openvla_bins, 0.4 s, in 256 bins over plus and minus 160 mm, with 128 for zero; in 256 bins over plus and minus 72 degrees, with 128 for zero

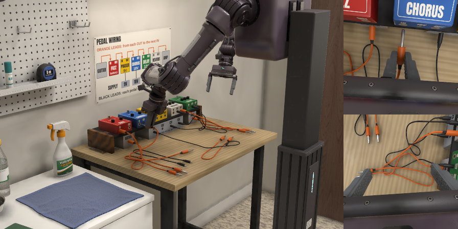R 230 -113 2349, -22 96 -15, -89 -13 44, 110. L -96 46 2114, -25 86 45, 63 -21 75, 13. Base. Camera 741, 1 -96 -28

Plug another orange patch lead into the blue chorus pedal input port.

128 128 128 128 128 128 254 124 127 131 128 128 127 0 128 128 128
